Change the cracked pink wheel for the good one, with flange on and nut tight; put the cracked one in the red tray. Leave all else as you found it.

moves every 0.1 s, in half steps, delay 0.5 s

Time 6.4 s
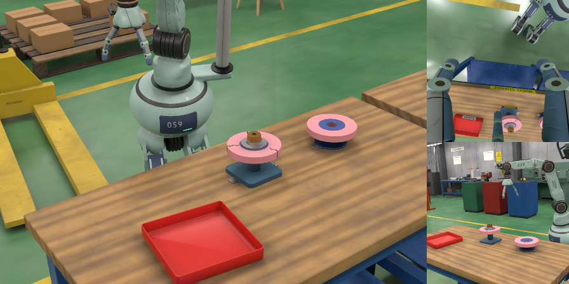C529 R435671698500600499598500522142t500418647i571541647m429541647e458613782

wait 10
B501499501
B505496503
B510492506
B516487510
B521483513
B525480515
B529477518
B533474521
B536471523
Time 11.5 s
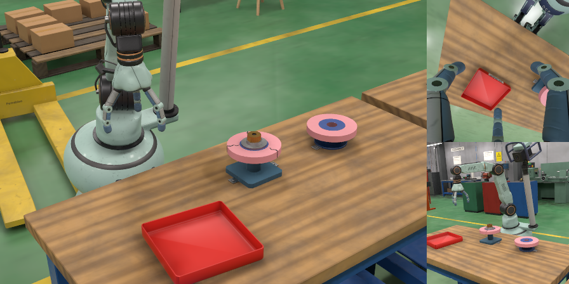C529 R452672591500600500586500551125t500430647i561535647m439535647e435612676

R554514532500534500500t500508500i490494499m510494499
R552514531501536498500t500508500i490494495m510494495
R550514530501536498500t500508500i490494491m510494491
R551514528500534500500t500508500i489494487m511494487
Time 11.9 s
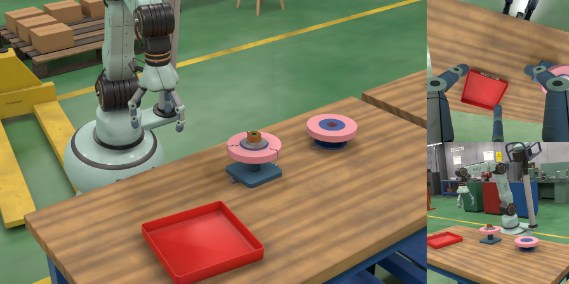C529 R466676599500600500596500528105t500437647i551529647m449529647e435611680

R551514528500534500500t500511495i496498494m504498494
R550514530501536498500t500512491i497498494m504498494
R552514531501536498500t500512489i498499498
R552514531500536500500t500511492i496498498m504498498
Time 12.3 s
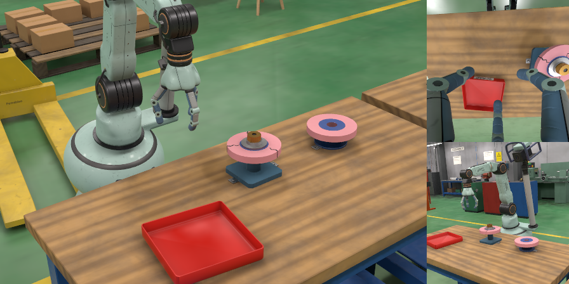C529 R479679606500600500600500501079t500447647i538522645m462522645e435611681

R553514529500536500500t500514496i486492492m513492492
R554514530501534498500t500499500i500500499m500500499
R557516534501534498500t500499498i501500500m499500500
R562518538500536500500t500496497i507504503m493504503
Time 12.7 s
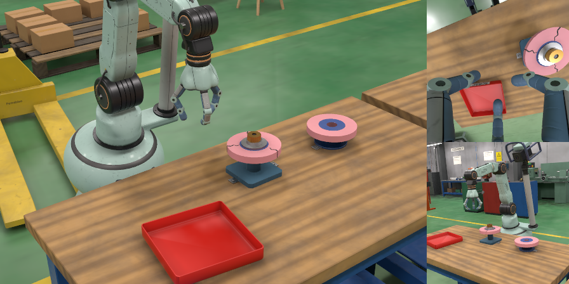C529 R490683613500600500597500475056t500460642i529517635m471517635e437611681

R564522539498534499500
R564530537499532497500t500499499
R555532533501528498500
R538532522501520498500
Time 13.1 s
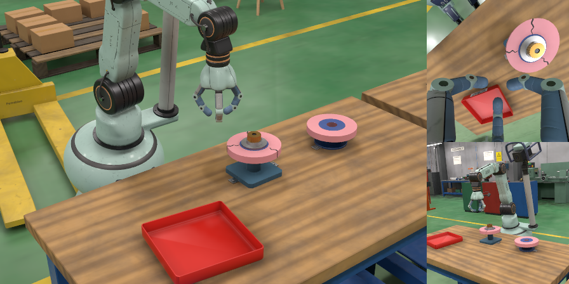C529 R501686619500600500587501450034t500473635i520512629m480512629e440612679

R519528511501510498500
R507516503500504500500
R502504501500502500500
hold
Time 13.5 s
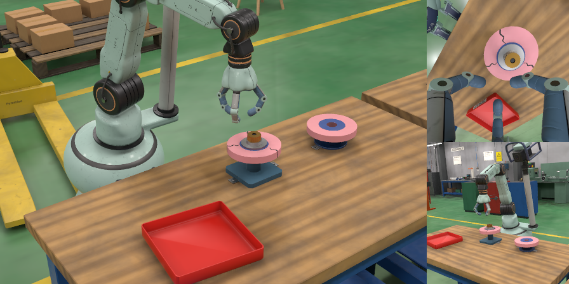C529 R515691627500600500571500429046t500469632i527515632m473515632e445614677

hold
R505514503
R513532506
R514544507
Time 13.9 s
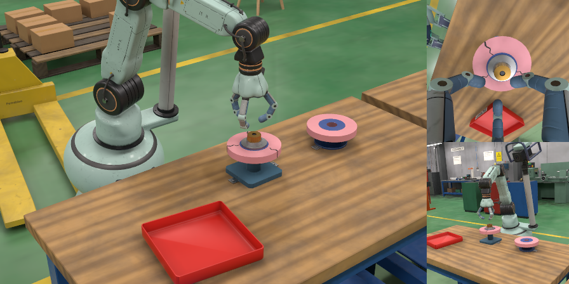C529 R521696631500600500563500423047t500468632i527516632m473515632e449615675

R511550505
R505542503
R502528501
R500514500
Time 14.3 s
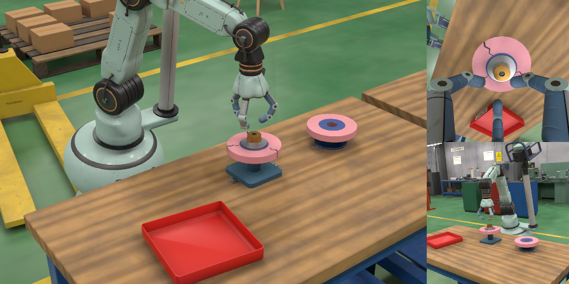C529 R521698631500600500563500422047t500468632i527516632m473515632e449615675

hold
hold
hold
R500498500500498500500t500504500i496498500m504498500
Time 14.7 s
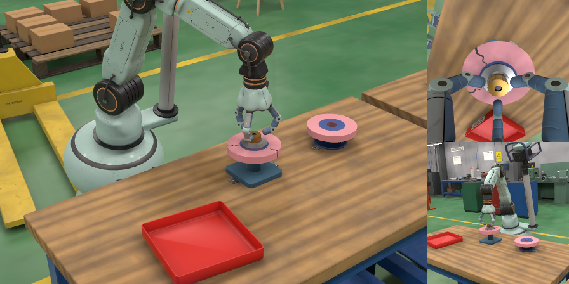C529 R524707632500600500563500422047t500468632i527516632m473515632e453617673

hold
R500500500500496500500i496498500
R500500500500494500500t500506500i496498500m504498500
R500500500500484500500i496498500m504498500
R500500500501470498500i496498500
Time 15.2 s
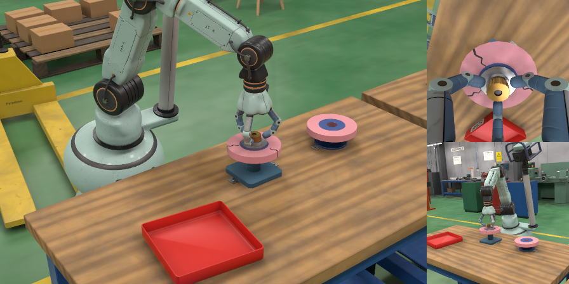C529 R524709632500600500563500422047t500468632i527516632m473515632e453617673

R500500500501454498500t500502498i495497497m505497498
R500500500500440500500t500511493i484490489m516491489
R500500500500418500500t500519487i475484478m525486479
R500500500500400500500t500521486i473483476m527485476
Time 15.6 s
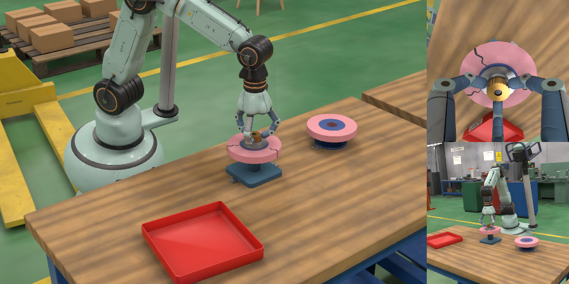C529 R524709632500600500565500424038t500473632i523513632m477513632e453617673

R500498500500394500500
R502498501500392500500
R502498501501390498500
R502498501501392498500i474483476
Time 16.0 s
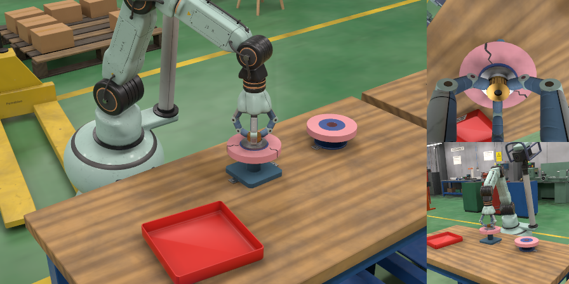C529 R524709632501600500587500450032t500476632i520513632m479512632e453617673

R502498501501394498500
R502498501501390498500
R502496501501392498500
R502496501501390498500
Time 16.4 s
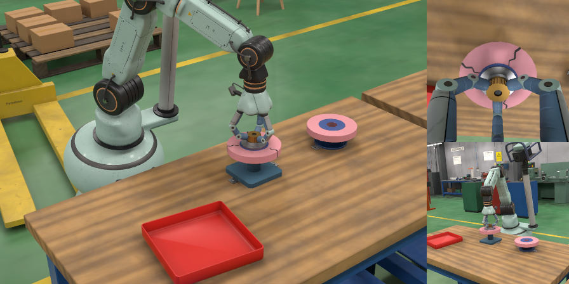C529 R524709632500600500596500526031t500477632i520513632m479511631e453617673

R502496501501392498500
R502494501501392498500
R502494501501392498500
R502494501501400498500
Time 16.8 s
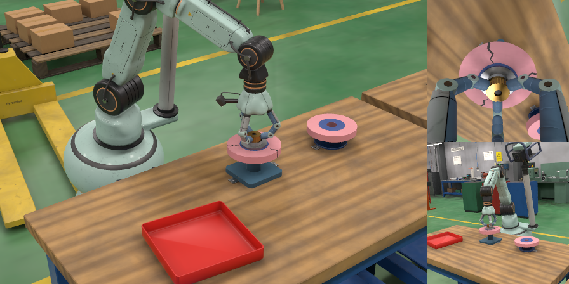C529 R524709632500600501547499589031t500477632i520513632m479511631e453617673

R502494501500438500500
R502494501500480500500
hold
hold
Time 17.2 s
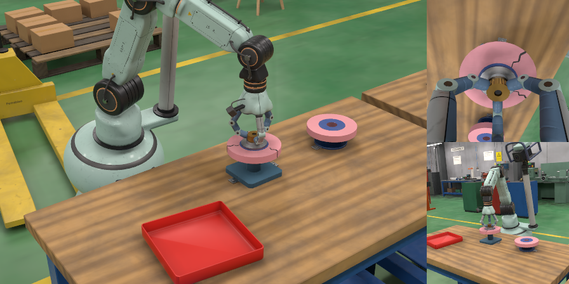C529 R524709632500600500465500594031t500477632i520513632m479511632e453617673

R500500500500500500500
hold
hold
hold
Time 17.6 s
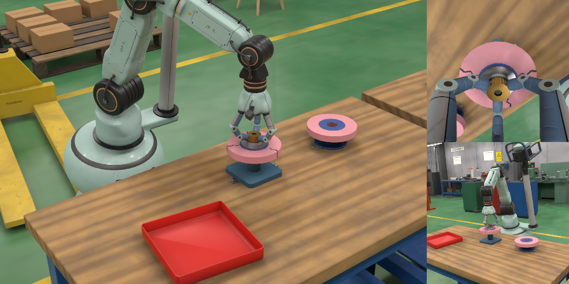C529 R524709632500600500426500567031t500477632i520513632m479511632e453617673

R502496501502504501500t500517488i477484480m525487480
R501494503502508501500t500508496i489492493m512494493
R501494503500520500500t500499500i500500501m499500500
R502494501500538500500t500497500i502502500m497501500
R500496500500566500500t500496500i502503500m496502500
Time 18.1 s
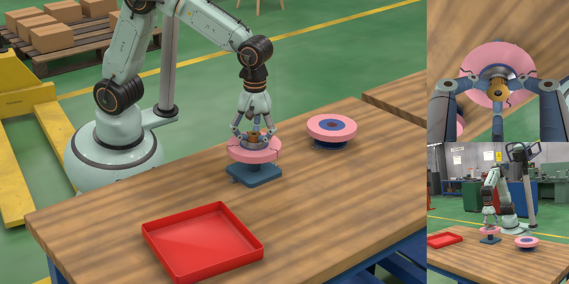C529 R524709632500600500425500566031t500477632i520513632m479511632e453617673

R500500500500592500500i501502499
R500500500500602500500
R500500500500604500500t500499500
R500500500500604500500i501500500
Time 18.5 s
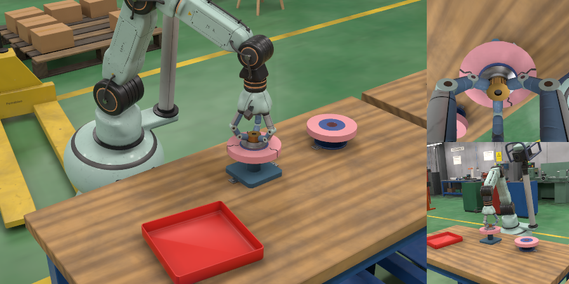C529 R524709632500600500431500572032t500476632i521512633m480512632e453617673

R500502500502604501500
R500502500502604501500
R500500500499604502500
R500500500499604502500
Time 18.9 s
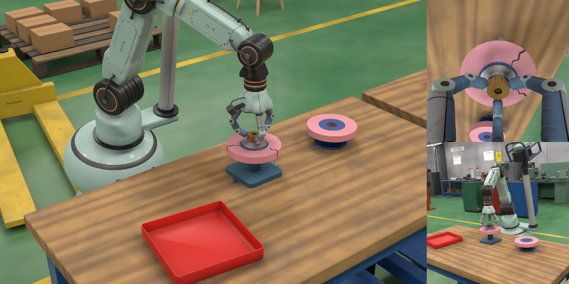C529 R524708632500600500486500599039t500473632i523515633m476514632e453617673

R500500500500604500500
R500500500500606500500
R500500500500604500500
R500500500500604500500
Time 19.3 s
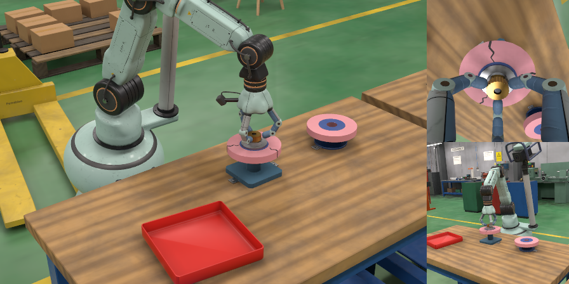C529 R524709632501600501561499580040t500472632i524515633m476514632e453617673

R500500500500604500500
R500500500500604500500
R500500500500604500500
R500500500500604500500
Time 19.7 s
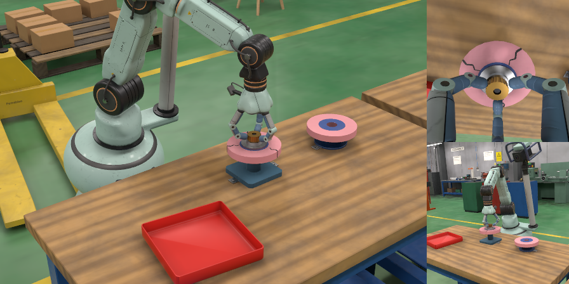C529 R524708632500600500599500513040t500472632i524515633m476514632e453617673

R500500500500604500500
R500500500502604501500
R500500500502604501500
R498502499499604502500
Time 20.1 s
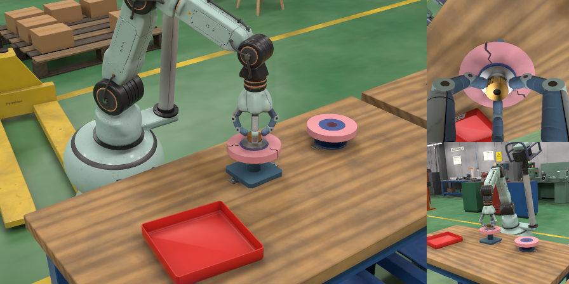C529 R524708632500600500579500438040t500472632i524515633m476514632e453617673

R500502500499604502500
R500500500500602500500
R500500500500604500500
R499500502499604502500
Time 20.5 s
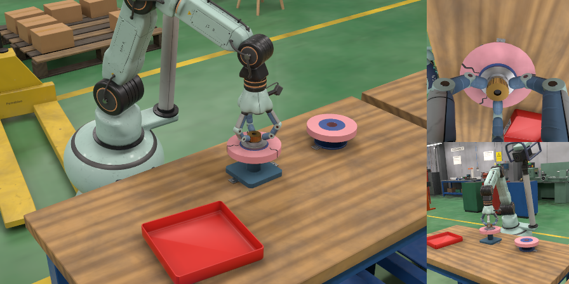C529 R524708632500600501511501401040t500472632i524515633m476514632e453617673

R500500500499604502500
R500500500498604499500
R500500500500596500500
R500500500500562500500
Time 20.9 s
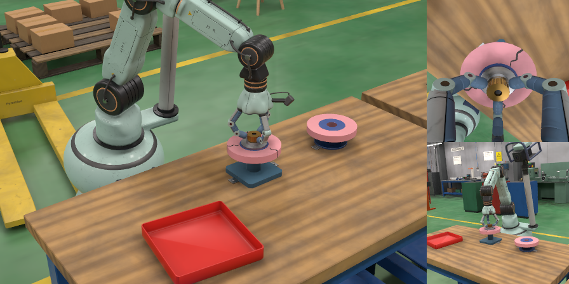C529 R524709632500600501437501423040t500472632i524515633m476514632e453617673

hold
hold
hold
Rt500505500i496497500m504498500
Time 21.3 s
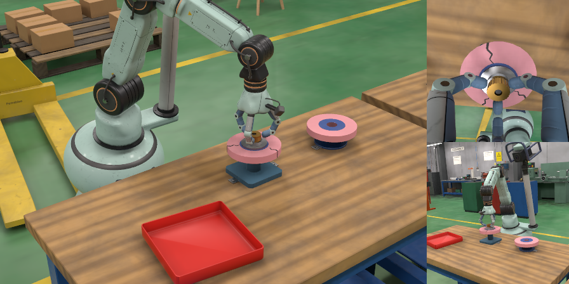C529 R524709632500600500400500490040t500472632i524515633m476514632e453617673

R500500500500498500500
R500500500500492500500i496497500
R500500500500482500500t500499500i499499499m501500500
R500500500500448500500t500502498i495496496m505497497
R500500500500412500500t500506497i490494494m510495495
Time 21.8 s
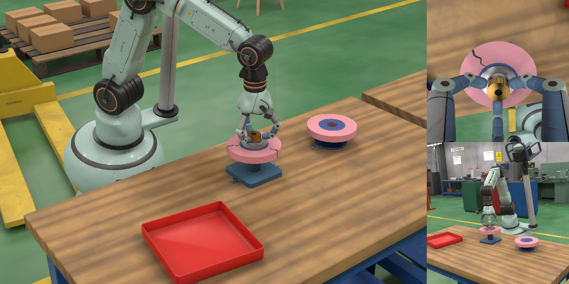C529 R524709632500600500402500517040t500472632i524515633m476514632e453617673

R500500500500398500500t500509495i487492492m513493492
R502498501500392500500t500508496i488492493m512494493
R502498501500394500500
R500498500501394498500
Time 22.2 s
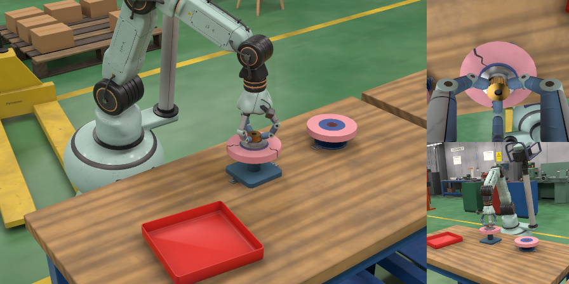C529 R524709632500600500401500510035t500475633i522513633m478513633e453617673

R500498500501394498500
R502498501500392500500
R502498501500392500500
R502498501500392500500
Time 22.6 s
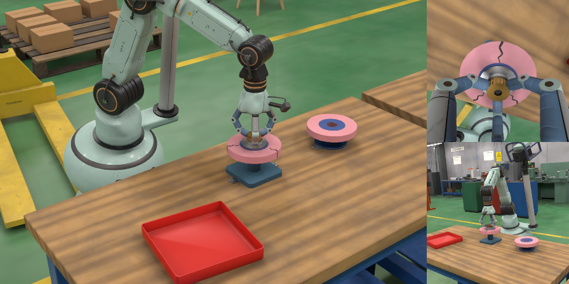C529 R524709632500600500418500442032t500476632i521513632m479512632e453617673

R502498501500394500500
R502498501501394498500
R502498501501394498500
R502498501500396500500
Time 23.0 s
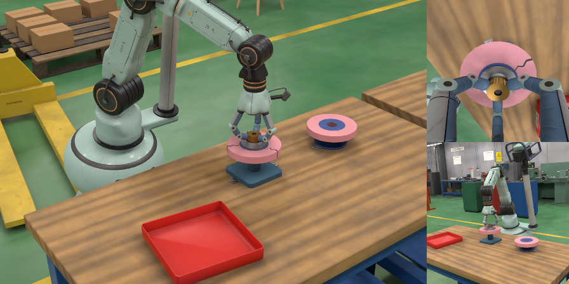C529 R524709632500600500485500401032t500476632i520513632m479512632e453617673

R502498501500394500500
R502498501500392500500
R502498501501394498500
R502498501501394498500
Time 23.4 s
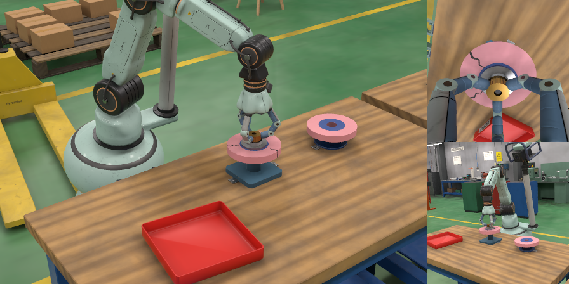C529 R524709632500600501562500422032t500476632i520512632m479511632e453617673

R502498501500392500500
R502498501500394500500
R502498501501396498500
R500498500501392498500
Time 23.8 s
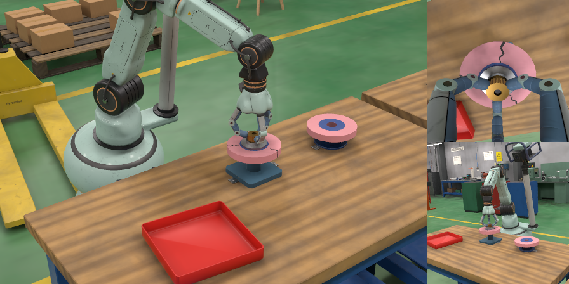C529 R524709632500600500600500490032t500476632i520512632m479511632e453617673

R500496500500392500500
R502496501500394500500
R502496501501394498500
R500496500501394498500
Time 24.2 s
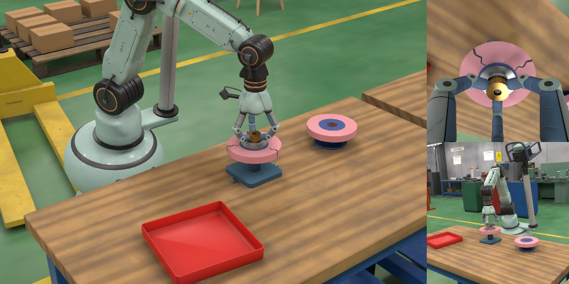C529 R524709632500600500576500565032t500476632i521512632m479511632e453617673

R500494500500394500500
R502494501500400500500
R502494501501438498500
R500496500501478498500
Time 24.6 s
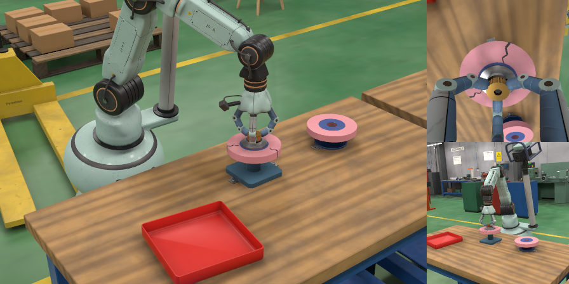C529 R524708632500600500505500600032t500476632i521512632m480511632e453617673

hold
hold
R500500500500500500500
hold
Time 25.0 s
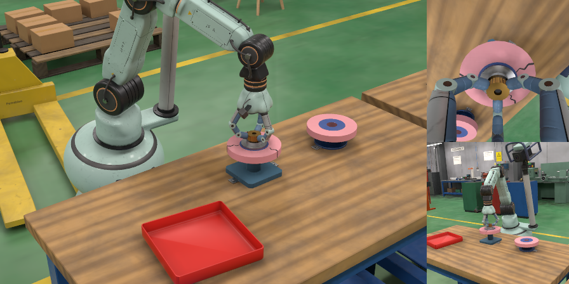C529 R524708632500600500433499574032t500476632i521512632m480512632e453617673

hold
hold
R500496500500502500500t500507496i490494494m509495494
R502494501500508500500t500503499i496497498m504498498
R502496501500520500500t500499500i501500500m499500500
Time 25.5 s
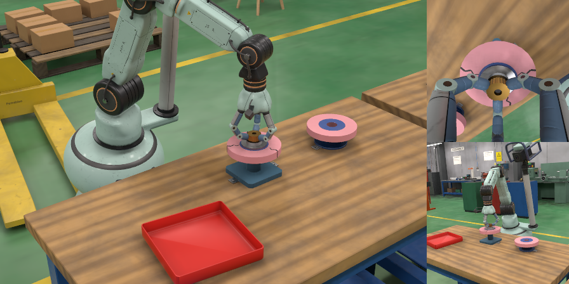C529 R524708632500600501426500567032t500476632i521512632m479512632e453617673

R500496500500538500500t500497500i502502500m497501500
R500496500500566500500t500496500i502502500m497501500
R500500500499592502500
R500502500499602502500t500499500
R500502500500604500500
R500500500500604500500m499501500
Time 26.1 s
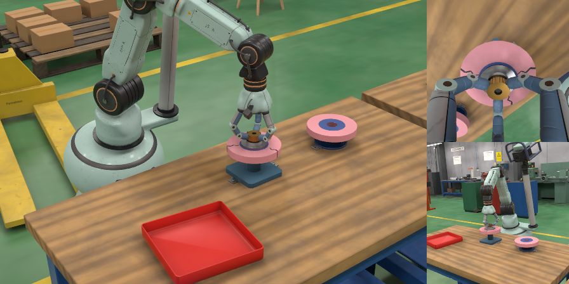C529 R524708632500600500431500573033t500476632i523512633m479512632e453617673

R500500500502606501500
R500500500502604501500t500499500
R498502499500602500500
R500500500499604502500
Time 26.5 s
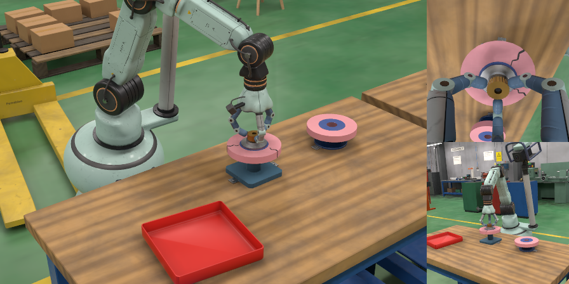C529 R524708632500600500486500599039t500472632i524514633m477513632e453617673

R500500500499604502500
R500502500500604500500
R500500500500604500500
R500500500500604500500
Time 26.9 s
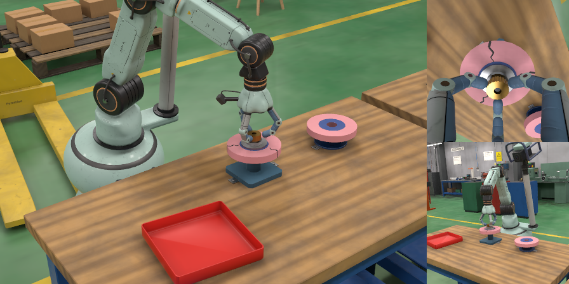C529 R524708632500600501561499579040t500472632i524514633m476514632e453617673

R500500500500606500500
R500500500500604500500
R500500500500604500500
R500500500500606500500
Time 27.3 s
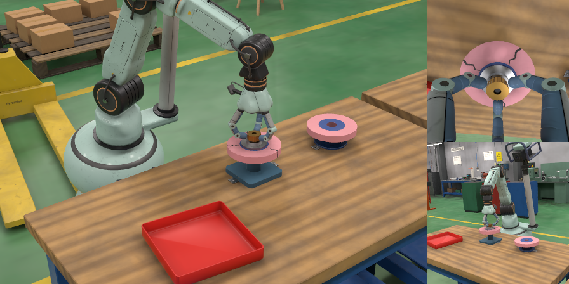C529 R524708632500600500599500512041t500471632i524514633m476514632e453617673

R498500499500606500500
R498500499500604500500
R500500500502602501500
R500502500502604501500
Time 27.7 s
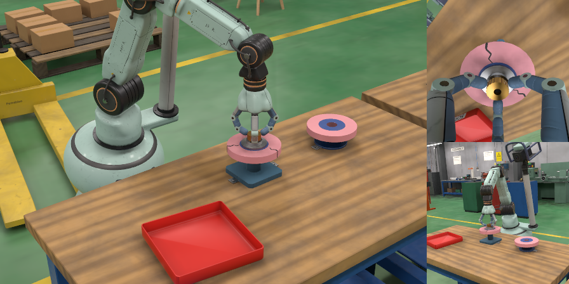C529 R524708632500600500578500438041t500471632i524514633m476514632e453617673

R500502500499604502500
R500500500499604502500
R500500500500604500500
R500500500500606500500
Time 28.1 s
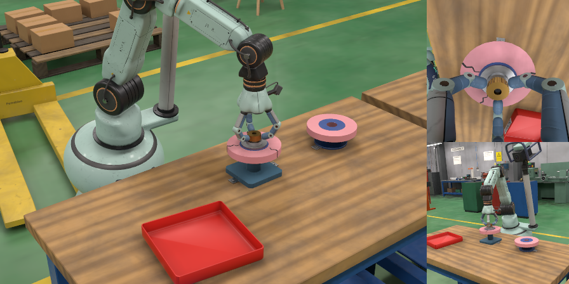C529 R524708632501600500510500401041t500471632i524514633m476514632e453617673

R500500500499604502500
R500500500499606502500
R500500500500598500500
R500500500500558500500
